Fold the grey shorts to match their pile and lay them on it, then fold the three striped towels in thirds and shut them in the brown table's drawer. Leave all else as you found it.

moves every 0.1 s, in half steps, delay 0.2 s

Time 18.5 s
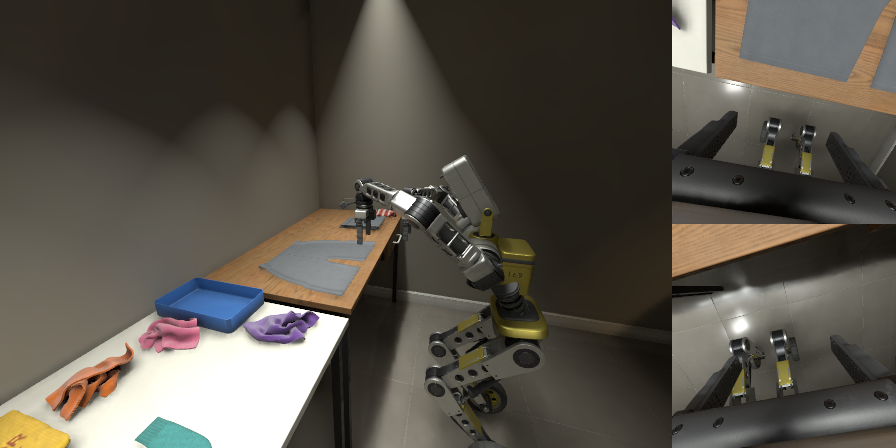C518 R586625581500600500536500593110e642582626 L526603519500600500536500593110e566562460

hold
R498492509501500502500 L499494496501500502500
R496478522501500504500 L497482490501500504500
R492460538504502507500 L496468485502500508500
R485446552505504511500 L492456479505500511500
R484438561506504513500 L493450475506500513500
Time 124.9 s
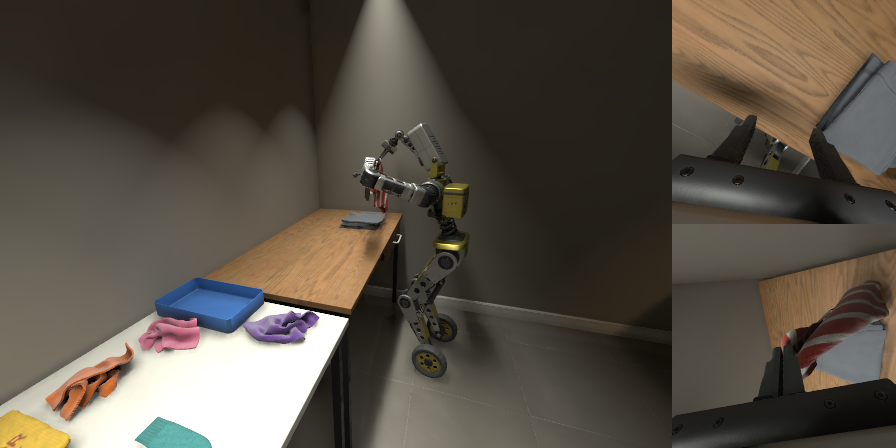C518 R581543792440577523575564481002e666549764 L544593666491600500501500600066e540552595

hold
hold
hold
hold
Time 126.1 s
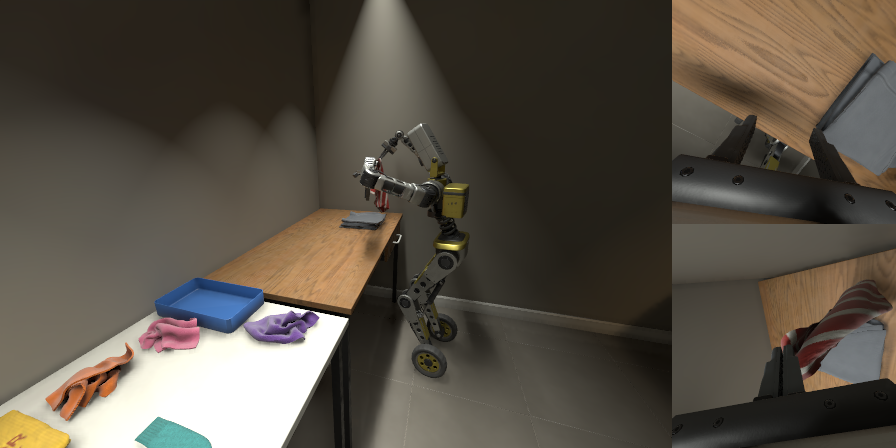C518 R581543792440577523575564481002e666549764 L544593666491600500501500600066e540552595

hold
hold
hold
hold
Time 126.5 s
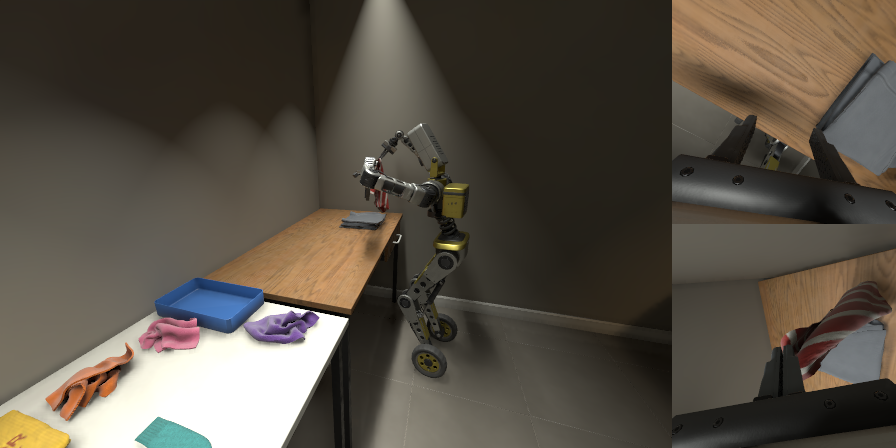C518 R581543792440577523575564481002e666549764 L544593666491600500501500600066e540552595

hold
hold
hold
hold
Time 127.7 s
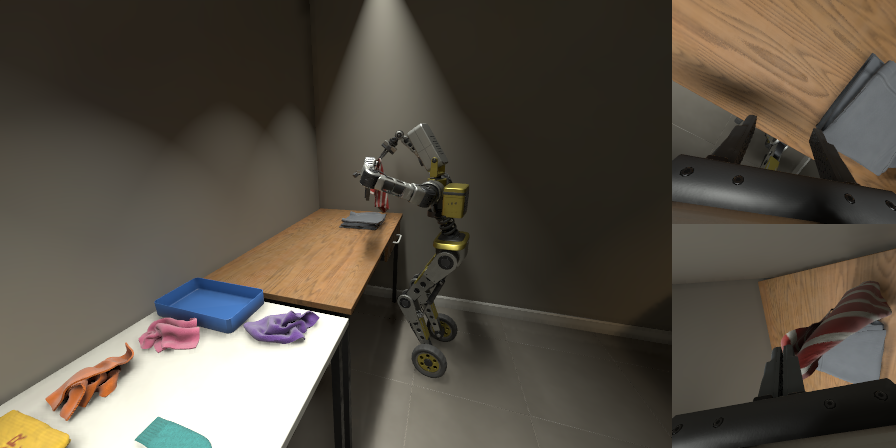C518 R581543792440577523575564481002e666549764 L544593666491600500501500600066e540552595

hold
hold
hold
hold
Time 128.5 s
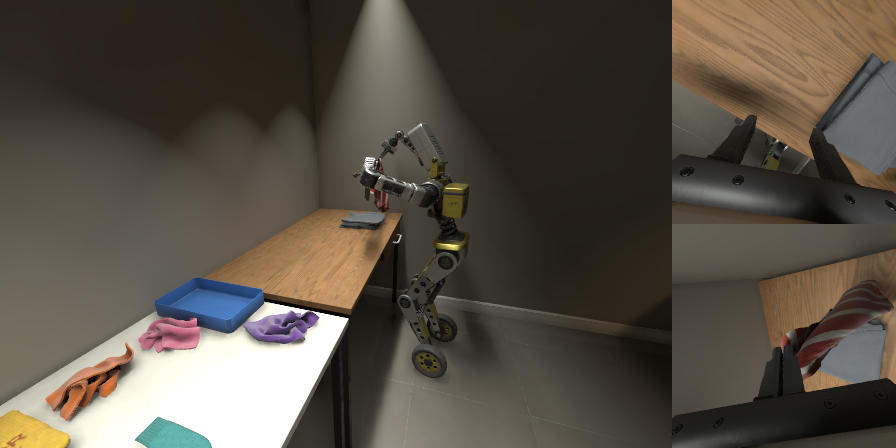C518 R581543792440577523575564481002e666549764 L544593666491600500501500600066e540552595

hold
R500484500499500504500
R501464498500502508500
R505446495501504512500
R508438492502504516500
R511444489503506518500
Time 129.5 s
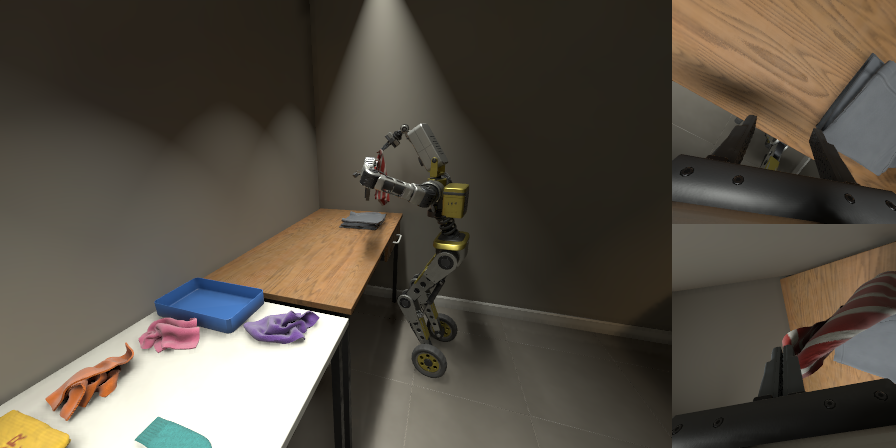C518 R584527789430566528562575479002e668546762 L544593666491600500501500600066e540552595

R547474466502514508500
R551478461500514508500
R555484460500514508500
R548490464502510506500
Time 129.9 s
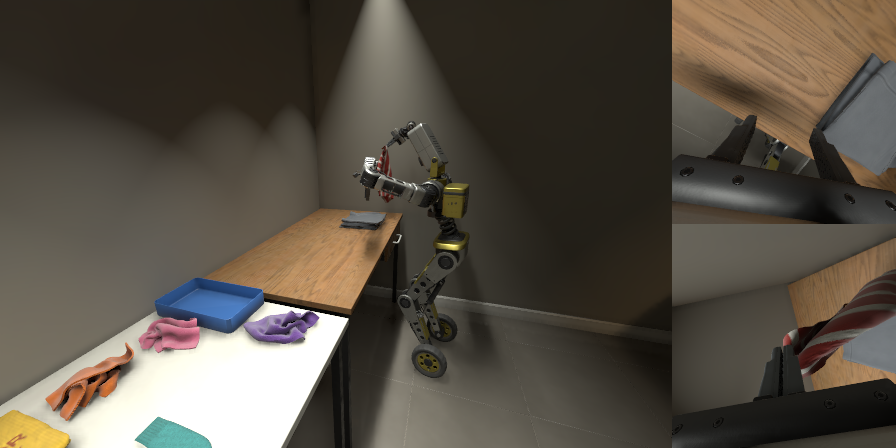C518 R593520783429561537555580474002e674545762 L544593666491600500501500600066e540552595

R536496473501508504500
R519498486
hold
R500500500
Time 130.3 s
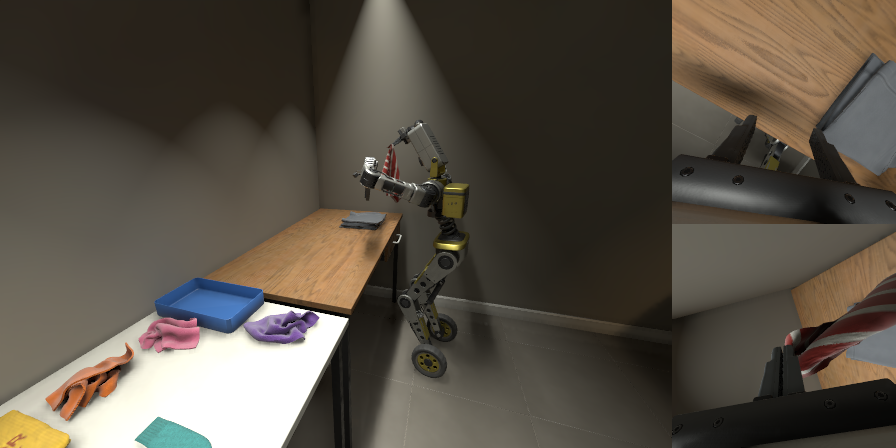C518 R602518775430557543549582470002e681546762 L544593666491600500501500600066e540552595

hold
hold
hold
B501500503
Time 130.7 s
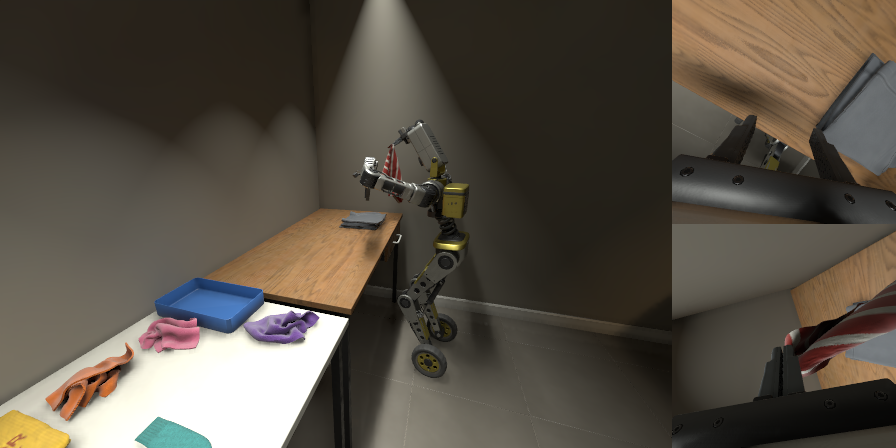C518 R603518775430557542549582470002e681546761 L544593666491600500501500600066e540552595

B501500509
B501500515
B501500522
B502500528
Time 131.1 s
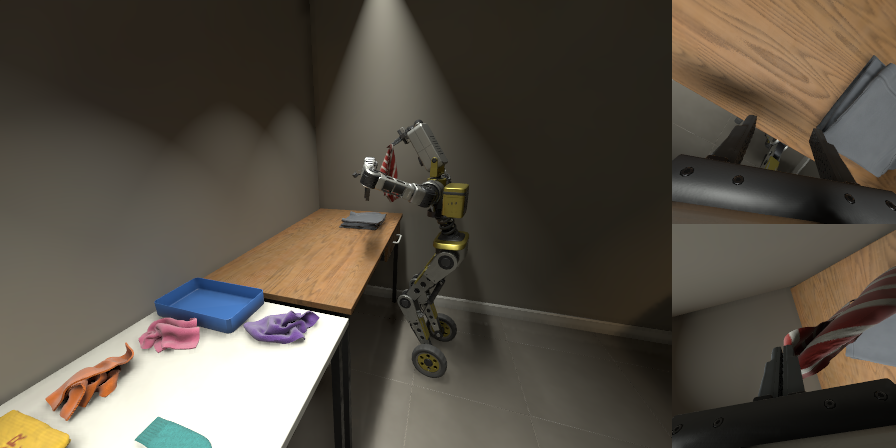C518 R600519775429557541550582471002e679546762 L543593664491600500499500600066e541552594

R498500499 L499500498 B502500535
B503500541
B503500546
B503500551
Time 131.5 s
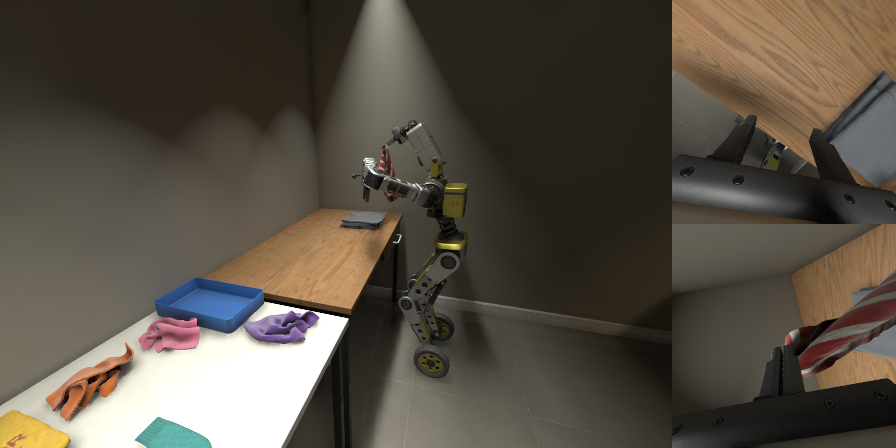C518 R587519770426557534552582476002e669546764 L541593655491600499489500599066e544552586

R498500501 B504500557
B504500562
R498500499 B504501566
L499500498 B504501570
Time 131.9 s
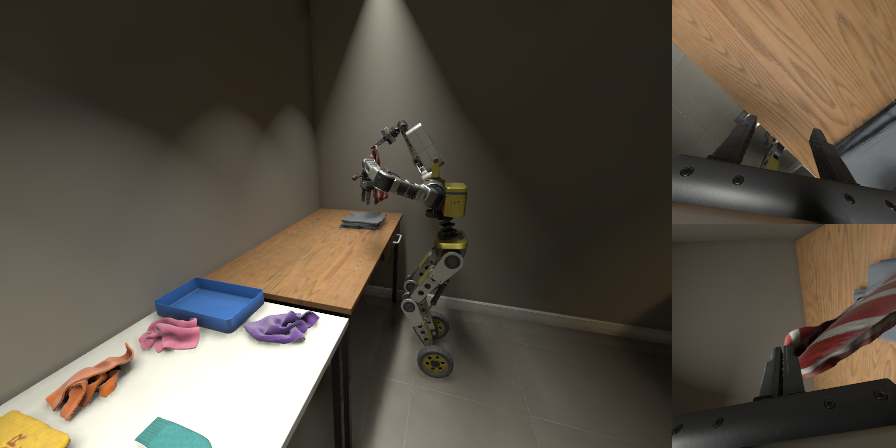C518 R565518759421557522555582485002e648546767 L539593637491600498473500596066e553552571

B505500573
B505500576
B505500579
B505500581
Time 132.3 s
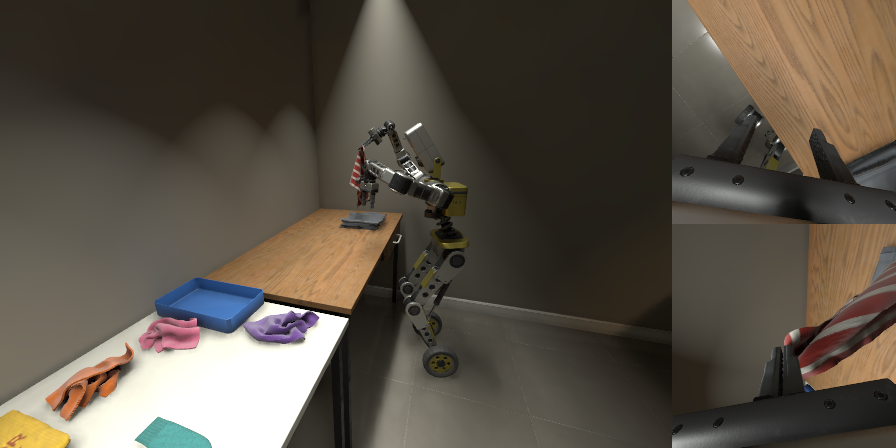C518 R540518738418557504557582497002e620546764 L540593614492600496453499588066e569552552

B506501582
R500500500 B506501583
B505500584
L502500499 B505500584
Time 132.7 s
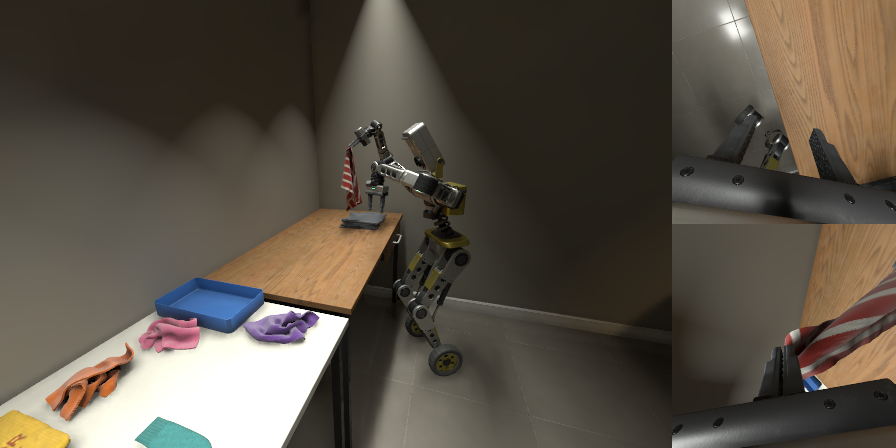C518 R517519709420557484556582511002e588546754 L548593589493600494433500574066e591552536

B505501583
B505501582
B505500580
B505500578
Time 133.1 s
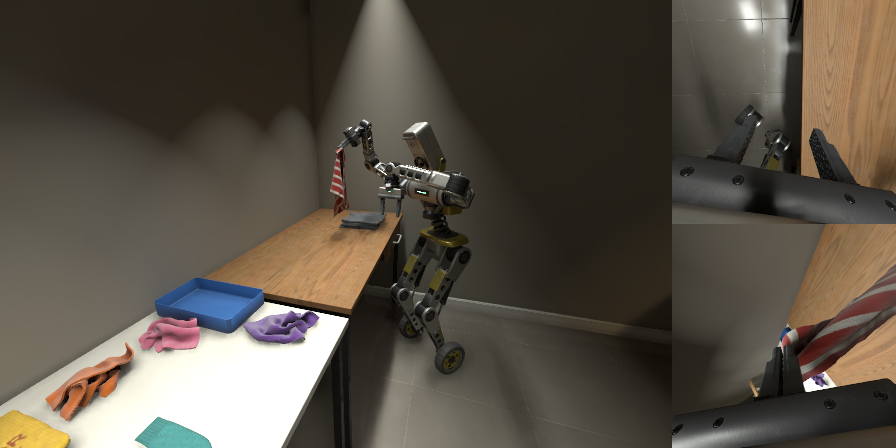C518 R501519669428557462551582527002e553546730 L565594563495600493414499552066e625552524

B505500575
B505500572
L500500500 B505500568
B504500564
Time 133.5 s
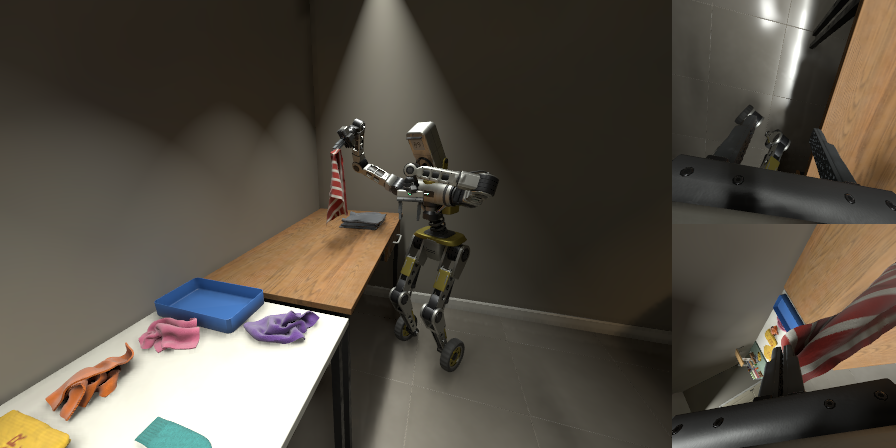C518 R497519639437557448544582537002e538546712 L582593548497600492406499533066e644552522

B504501560
B504501556
B503500550
R501500502 L498500501 B503500544
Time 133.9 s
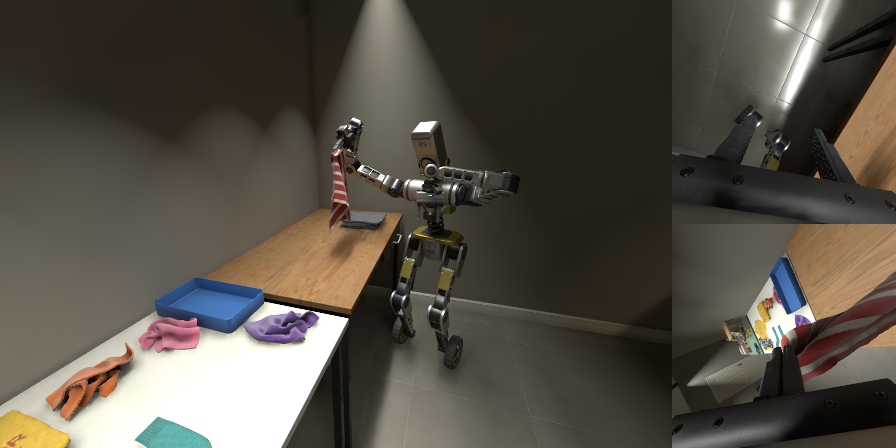C518 R499519610448557436536582544002e524546689 L599593538498600491401499514066e666552524

R499500504 B502500538
B502500533
B502500526
B501500520
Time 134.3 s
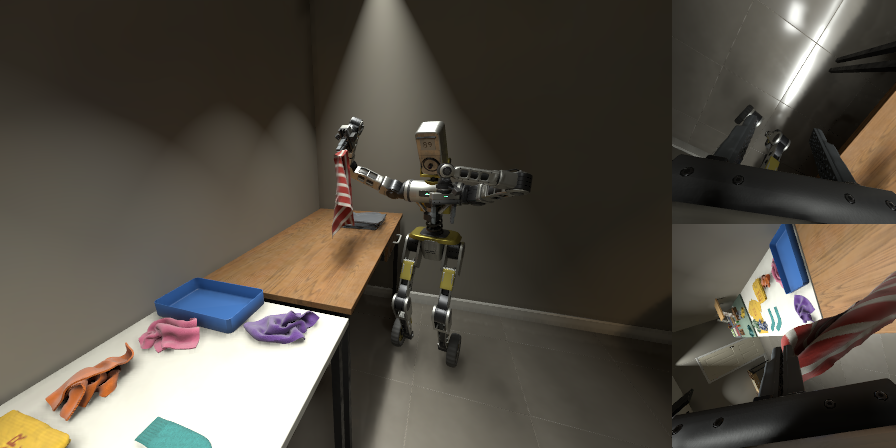C518 R503519592457557430530582549002e518546672 L612593532499600491400500501066e681552528

R499500502 L498500501 B501500513
B501500507
B503500502
B510500500
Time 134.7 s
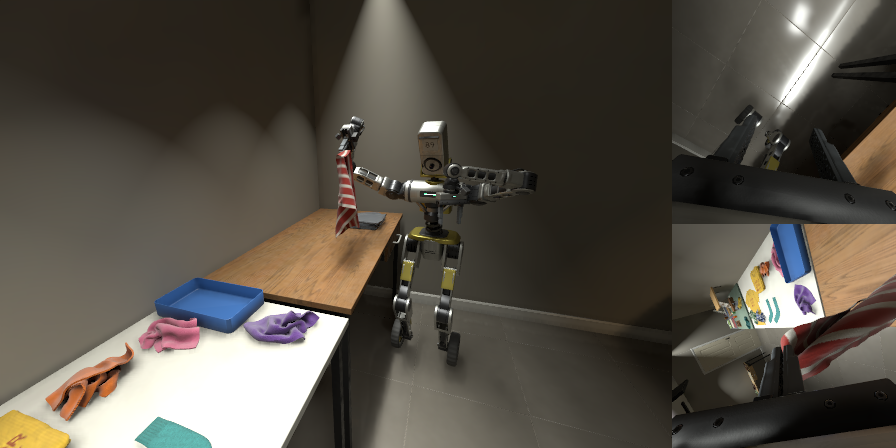C518 R505518584461557428527582550002e515546663 L617593531500600491400500496066e688552531

B522500499
B533500500
B542500500
B550500500
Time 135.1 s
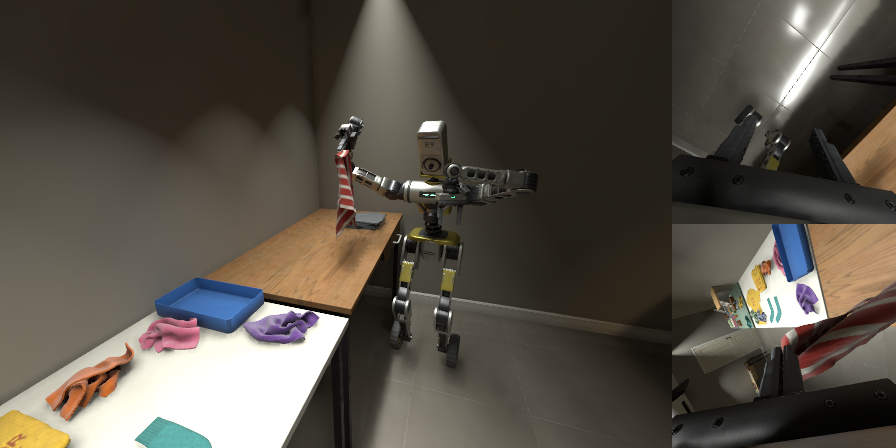C518 R502518579461557428527582550002e513546659 L614593526500600491400499496066e686552527

B557500500
B562500501
B565500501
R500500500 B566500500
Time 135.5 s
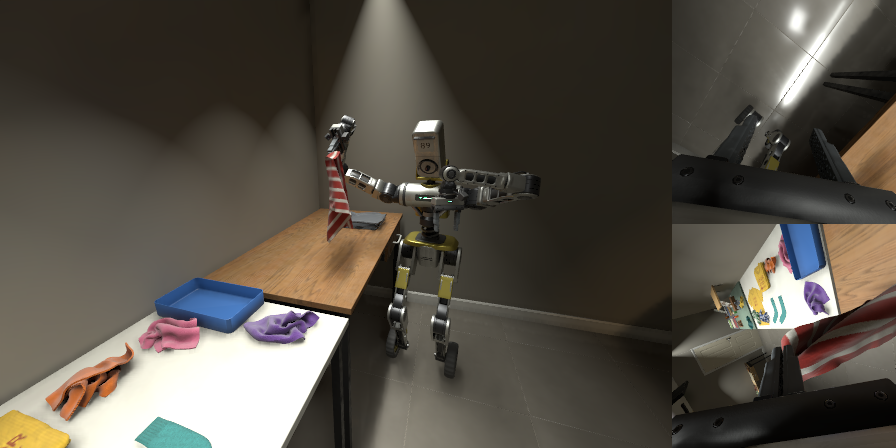C518 R490519555461557428527582550002e499546634 L602593502500600491400500496066e672552502

B565500500
B563500500
B559500501
B553500501
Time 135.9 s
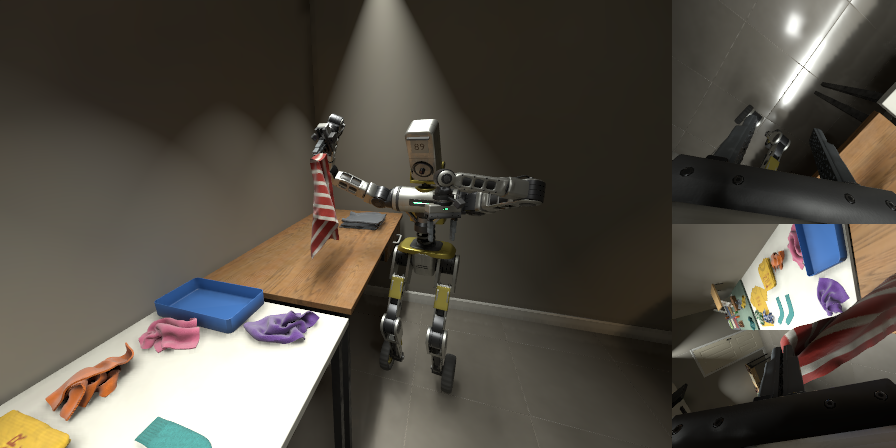C518 R477519533461557428527582550002e489546615 L590593479500600491400500495066e662552483

B545500500
B536500500
B526500500
B516500500
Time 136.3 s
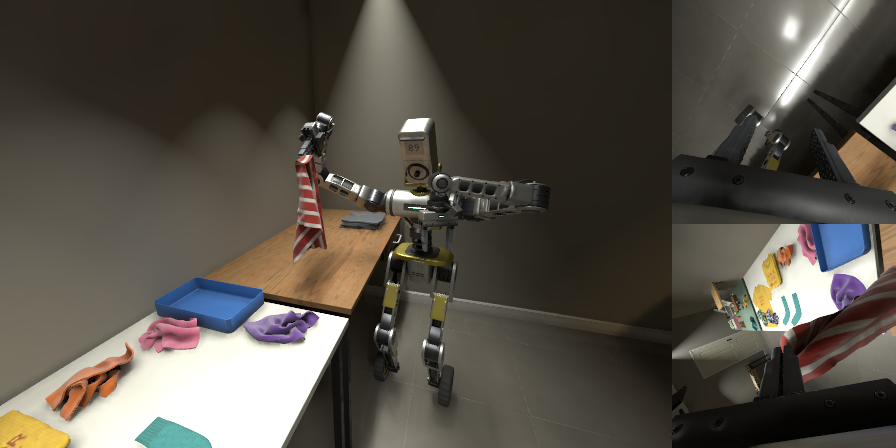C518 R467519513461557428527582551002e478546594 L579594460500600491400500495066e651552462

hold
B501500496
B500500489
B501500481
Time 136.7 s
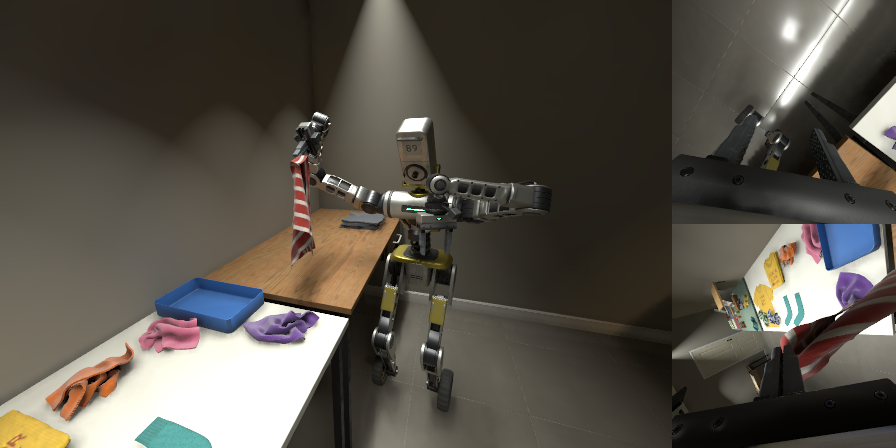C518 R464519508461557428527582551002e474546587 L576594454500600491400500495066e647552455

B502500474
R499500502 L498500501 B503500467
B504500460
L498500501 B504500453
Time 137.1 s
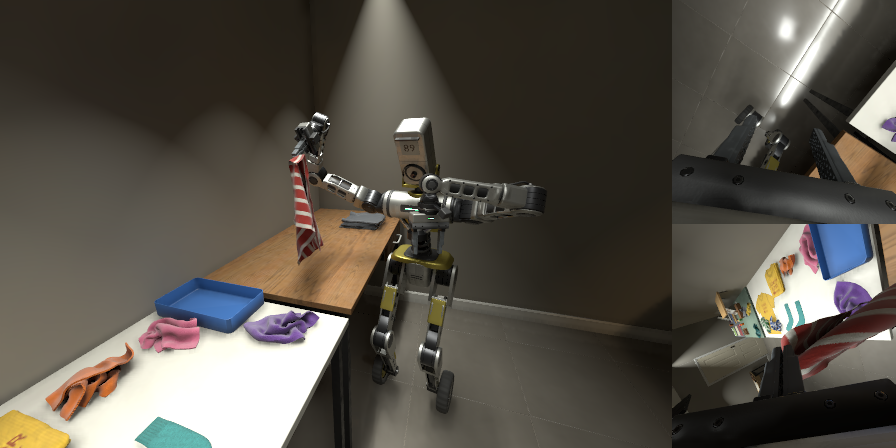C518 R460519518456557431531582548002e476546596 L568593456499600491400500503066e638552451

B504500447
B504500442
R501500502 B505500437
L498500501500502500500 B505499433
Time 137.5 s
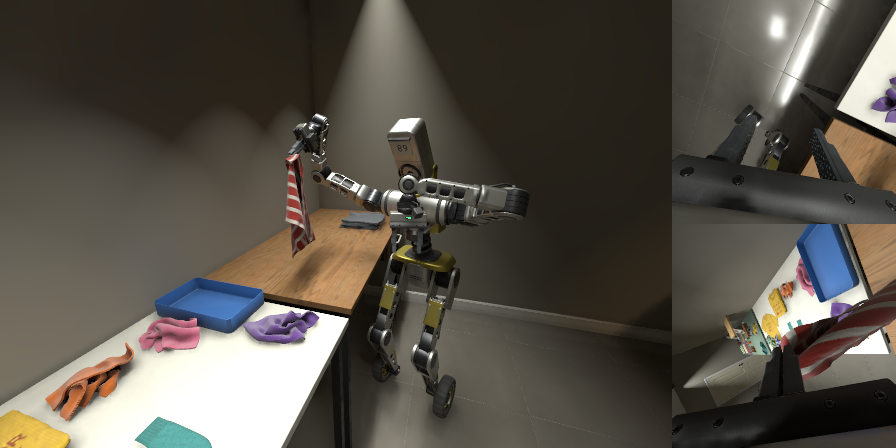C518 R454519536447557438537582543002e480546608 L553593460498600492401500517066e624552446

B506499429
B506500425
B506500422
R500498500500502500500 B505499420
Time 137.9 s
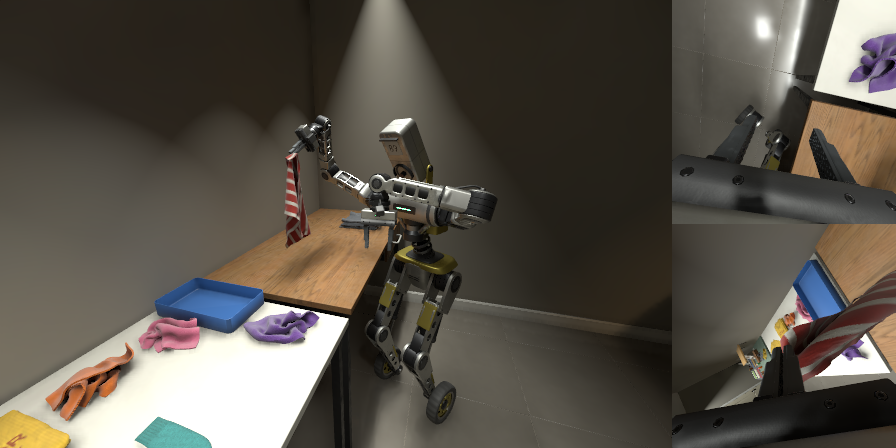C518 R450519568433557452547582533002e494547635 L527593471496600492409500541066e591552440

B506499418
R501500502 B506500417
B506500417
B506500418
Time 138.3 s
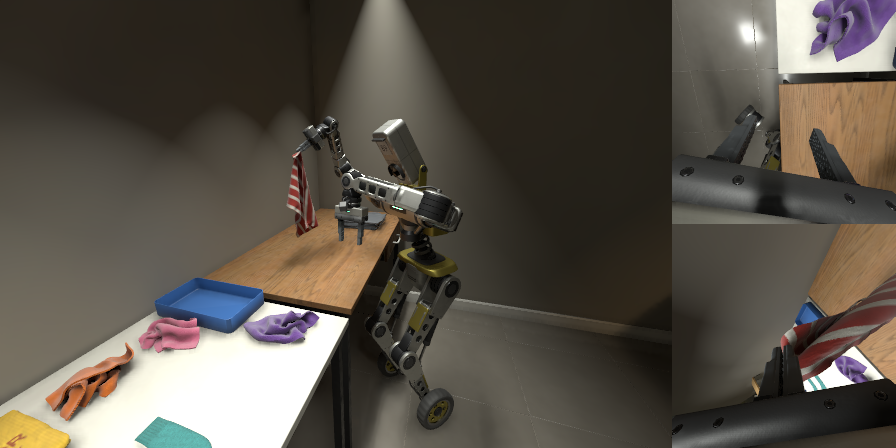C518 R454518598424557468553582522002e508546650 L508593486495600493420500560066e567552441

B506499419
B506499420
B506500423
B505500427
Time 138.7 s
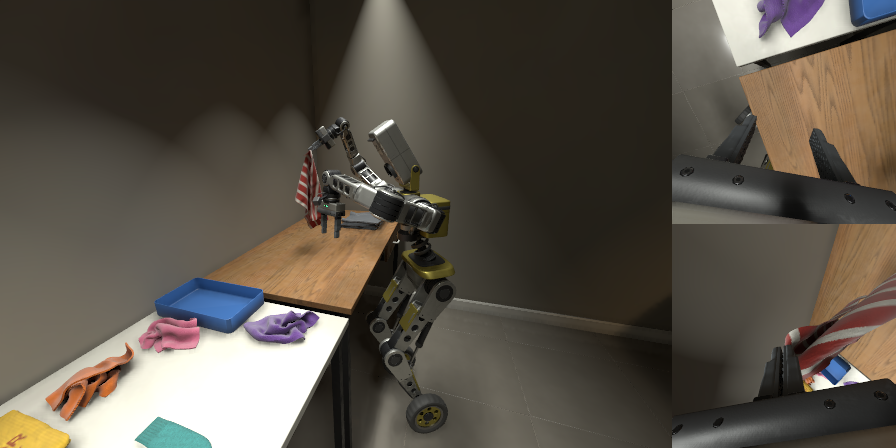C518 R466518630419557488557582508002e532546667 L490593508493600495437500578066e536552450

B505500430
B505499434
B505499439
B504500445
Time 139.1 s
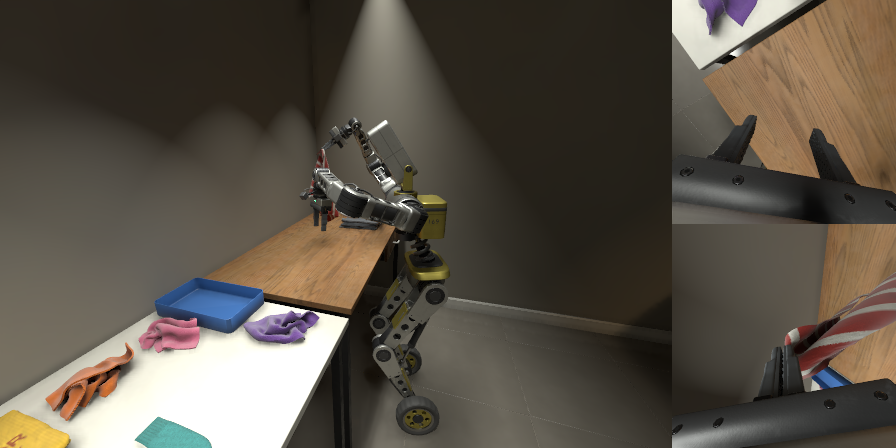C518 R483518655418557507557582495002e556546677 L480593531492600496456500590066e511552464

R499500498 B503500450
L501500498 B503500456
B503500463
B502500471
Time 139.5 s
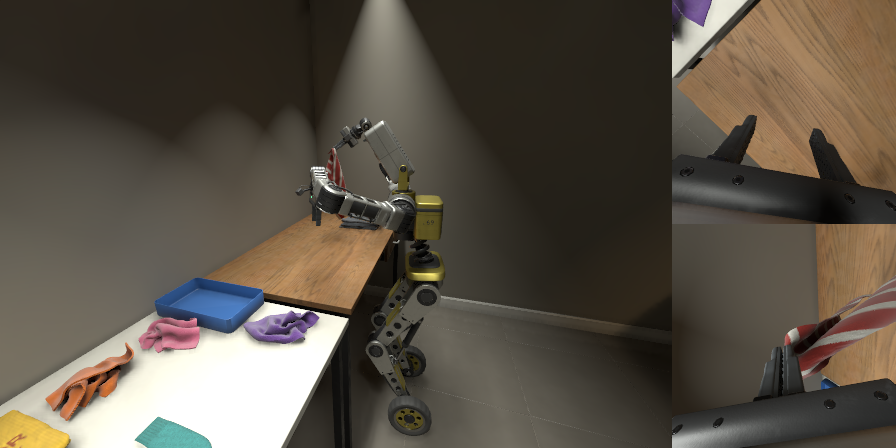C518 R499518670420557520555582486002e576546681 L475593549492600498471500596066e495552479

R498500499 L499500498 B502500478
B501500484
R498500499 L499500498500498500500 B501500491
L499500498
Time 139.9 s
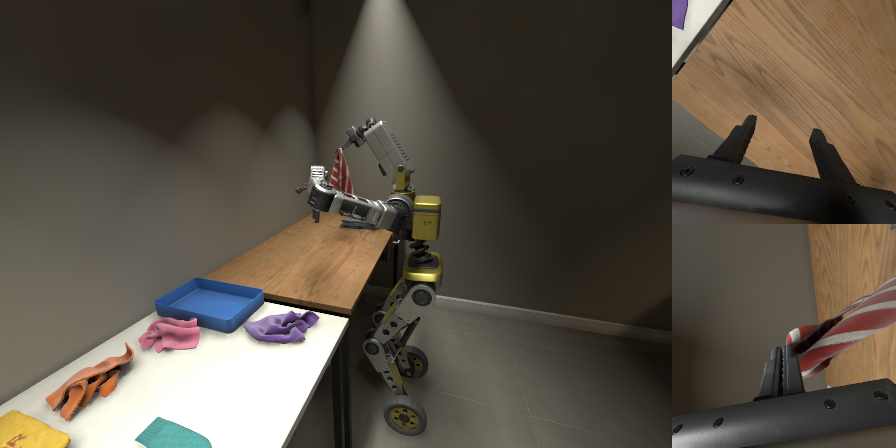C518 R508519677422557527554582481002e586546681 L474593558491600498479500598066e487552488

R499500498500498500500
hold
hold
hold
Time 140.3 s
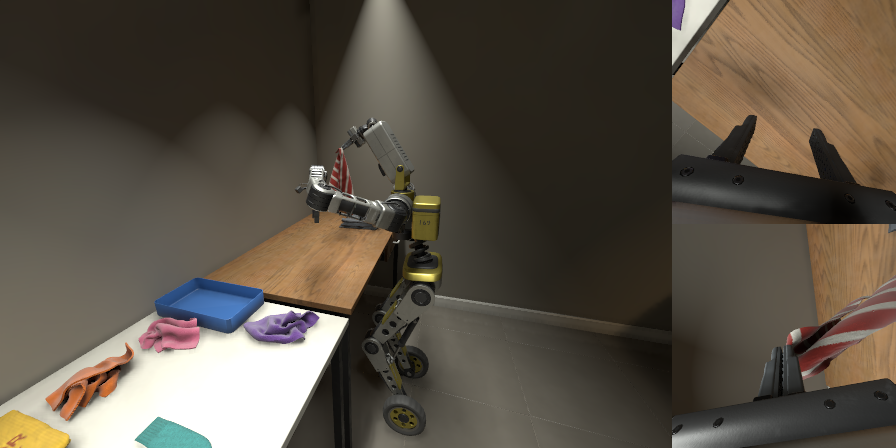C518 R508519678423557527554582481002e588546681 L474593559491600498480500598066e485552489

hold
hold
hold
hold
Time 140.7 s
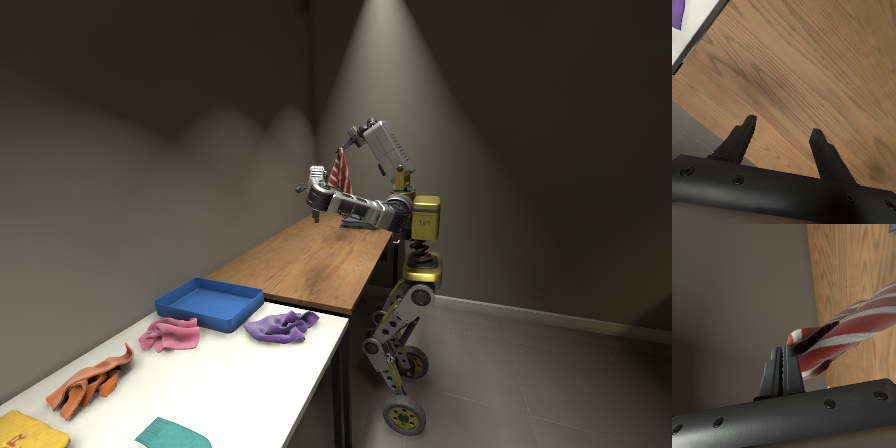C518 R508519678422557527554582481002e588546681 L474593559491600498480500598066e485552489

hold
hold
hold
hold
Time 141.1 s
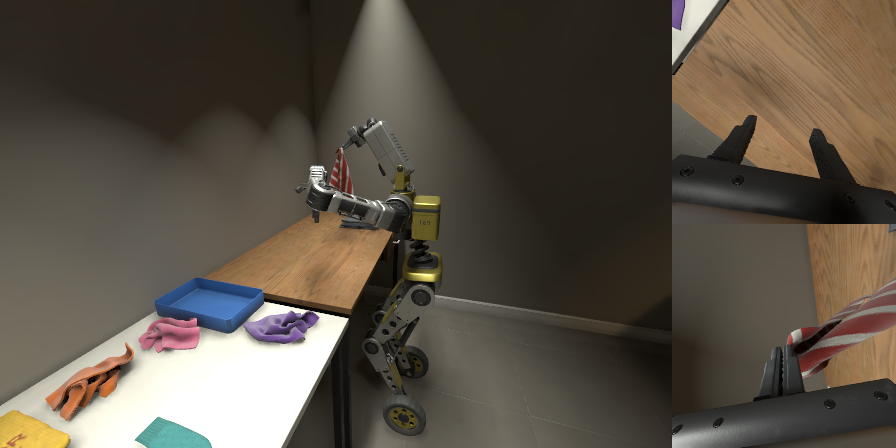C518 R508519678422557527554582481002e588546681 L474593559491600498480500598066e485552489

hold
hold
hold
hold
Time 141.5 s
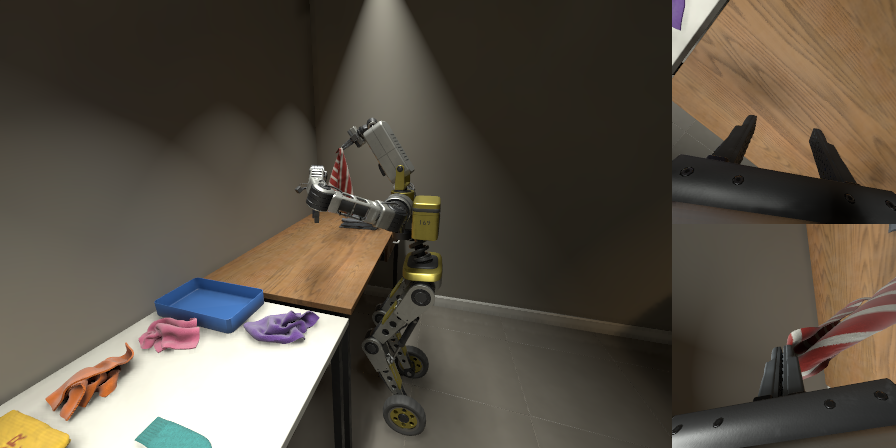C518 R508519678422557527554582481002e588546681 L474593559491600498480500598066e485552489

hold
hold
hold
hold
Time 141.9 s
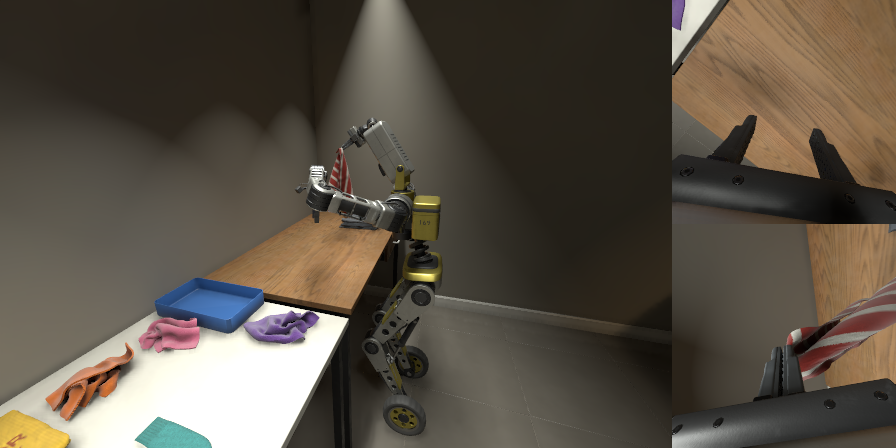C518 R508519678422557527554582481002e588546681 L474593559491600498480500598066e485552489

hold
hold
hold
hold
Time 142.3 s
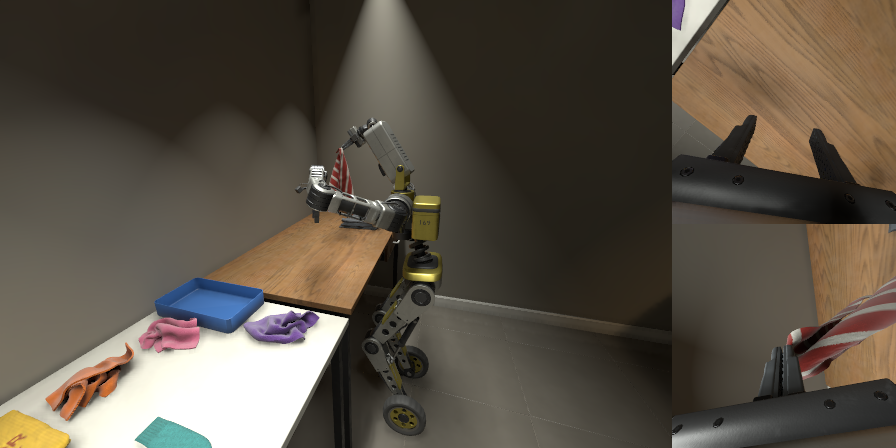C518 R508519678422557527554582481002e588546681 L474593559491600498480500598066e485552489

hold
hold
hold
hold
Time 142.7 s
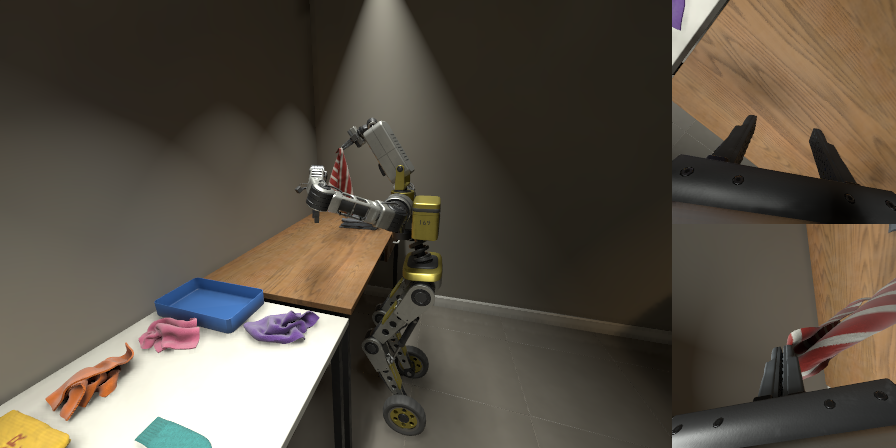C518 R508519678422557527554582481002e588546681 L474593559491600498480500598066e485552489

hold
hold
hold
hold
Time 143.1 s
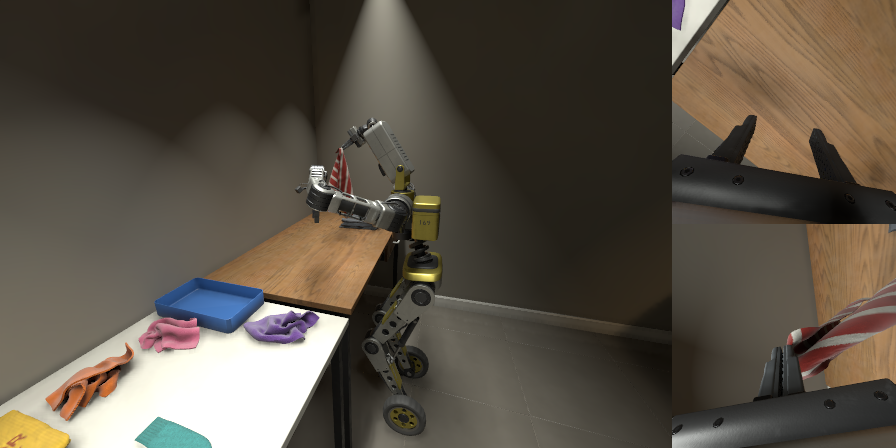C518 R508519678422557527554582481002e588546681 L474593559491600498480500598066e485552489

hold
hold
hold
hold
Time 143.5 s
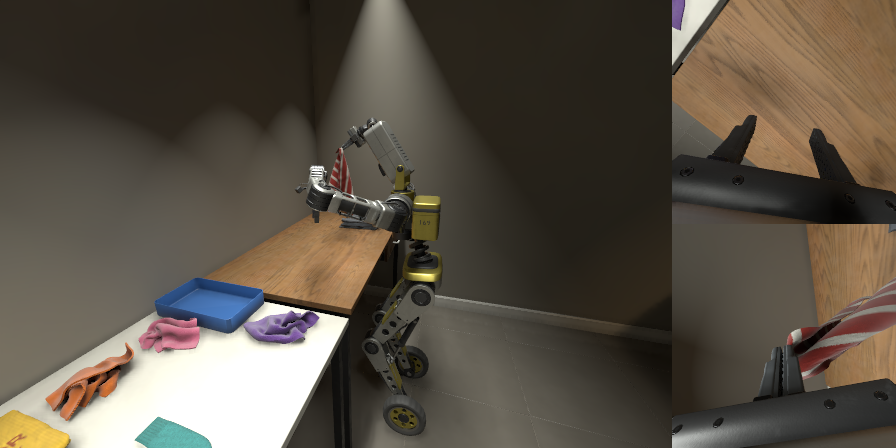C518 R508519678422557527554582481002e588546681 L474593559491600498480500598066e485552489

hold
hold
hold
hold
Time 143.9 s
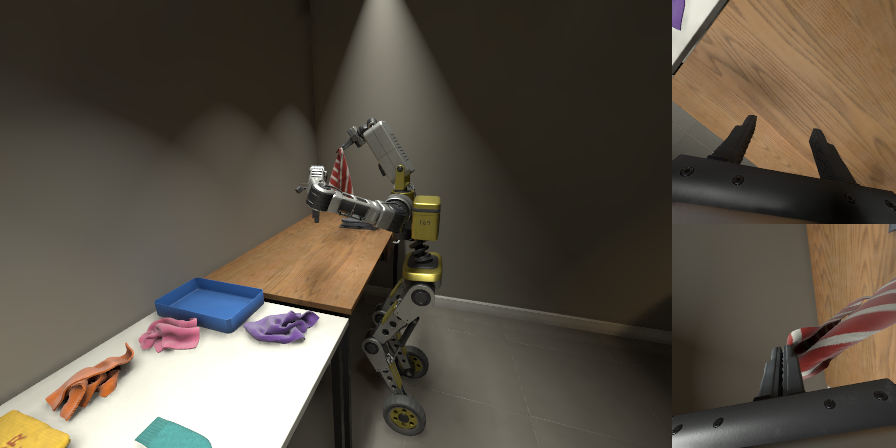C518 R508519678422557527554582481002e588546681 L474593559491600498480500598066e485552489

hold
hold
hold
hold
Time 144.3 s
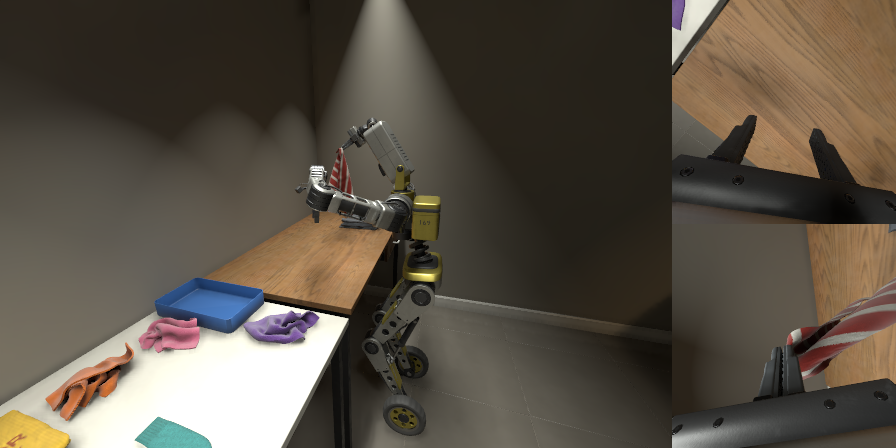C518 R508519678422557527554582481002e588546681 L474593559491600498480500598066e485552489

hold
hold
hold
hold
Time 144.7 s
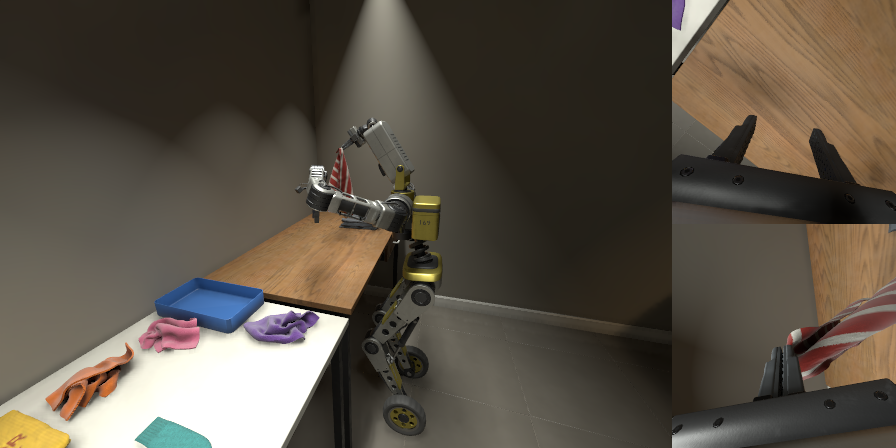C518 R508519678422557527554582481002e588546681 L474593559491600498480500598066e485552489

R499502490499500498500 L502500499503496495500
R498506478499500496500 L505500496508492492500
R497508466498500494500 L507500494513488486500
R497512457498500492500 L509500495516484481500
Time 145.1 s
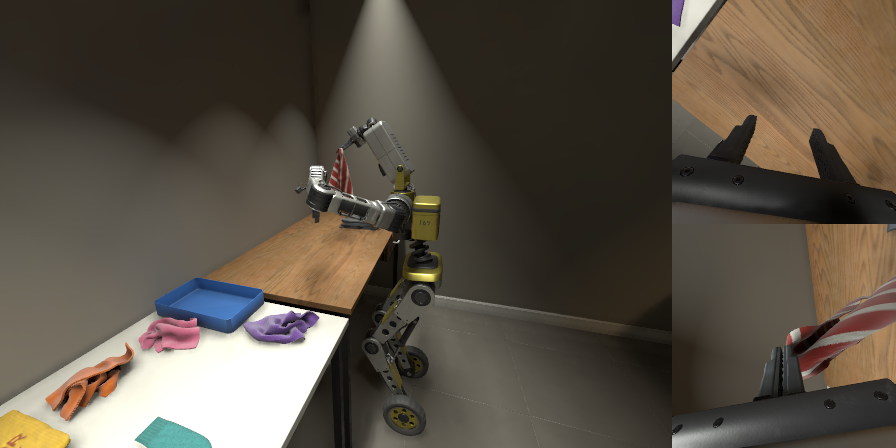C518 R508519677423558526555581481002e588546681 L474593559494600500478499597066e485553489

R495512454495500491500 L509500495517482481500
R495512454495500491500 L509500495519482480500
R497512451498500492500 L509498493519482480500
R497512451498500492500 L509498493517484481500
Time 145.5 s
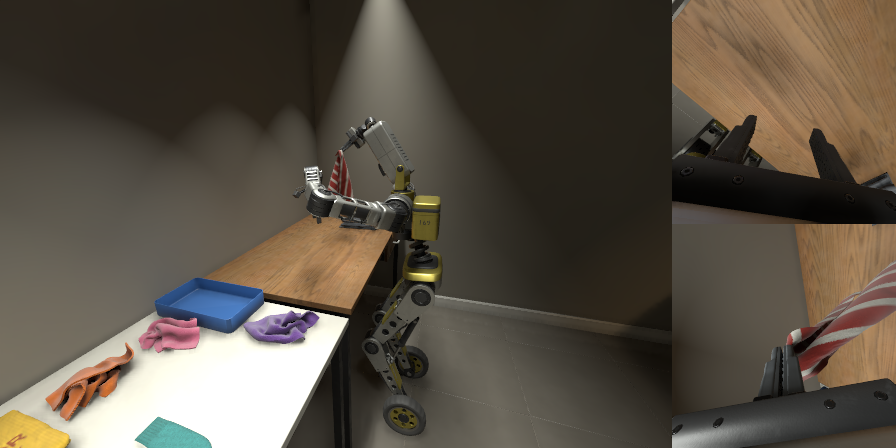C518 R507521667427563525559578479002e585544679 L476593558506599512465491593066e486556483

R495512454497500490500 L509498495517484479500
R496512455495500491500 L507498496517482479500
R497512453495500491500 L507498496517482481500
R497512453498500492500 L509498495517482481500
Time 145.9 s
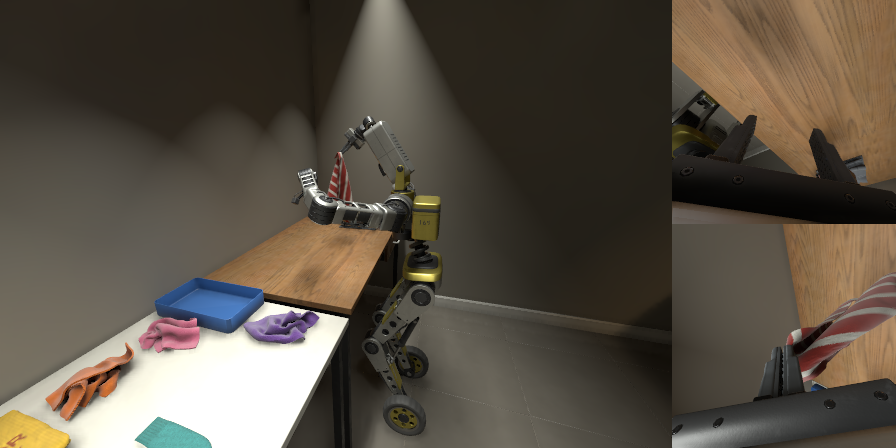C518 R506525656431569524565573477002e580539676 L478593556521594529450485585066e488562475

R495512454498500492500e487480483 L507496496517484481500
R495512454495500491500 L507496494517484481500
R497512453495502491500 L507496494517482481500
R497512453498500492500e488476480 L507496496517482481500
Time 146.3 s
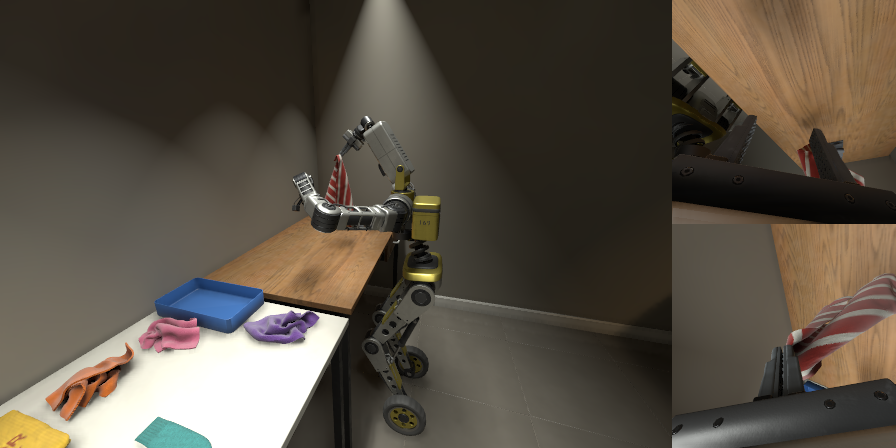C518 R505527647435573523569569476002e578536674 L479592555528586542438483577066e490565470

R495512454498500492500e496472478 L507496496517482481500
R498512455496500493500e492476477 L507496494517484481500
R497512453495500491500 L505496495519484478500
R495512454497500490500 L505496495519482478500
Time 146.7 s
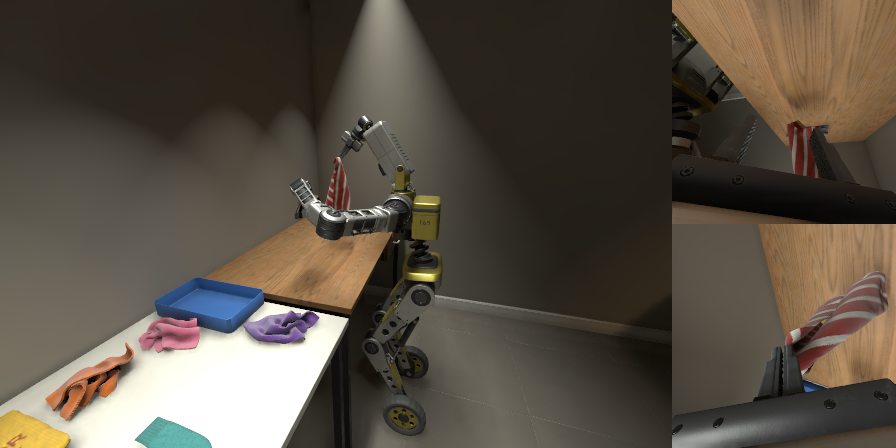C518 R504530635440578521573563474002e574530668 L481591554534573559425484564066e496571461

R495512454498500492500 L505496495517482481500
R497512453498500492500 L505496495517482481500
R498510455496500493500 L505494495517484481500
R495510454495500491500 L502494493517484481500
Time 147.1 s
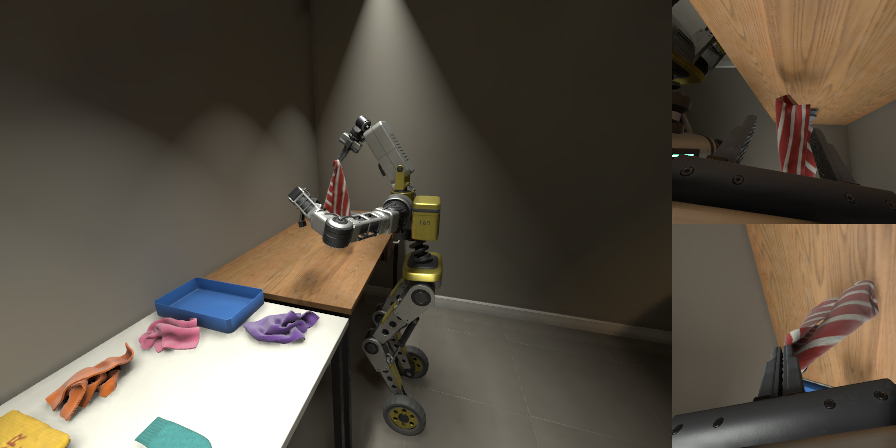C518 R503533625446582520577558472002e569526663 L482590553536559573415489551066e501575455

R495512454497500490500 L503494495517482481500
R498512455498500492500 L502494493517482481500
R498508463498500494500 L503496495514486484500
R499506473497500497500 L501498498509492489500
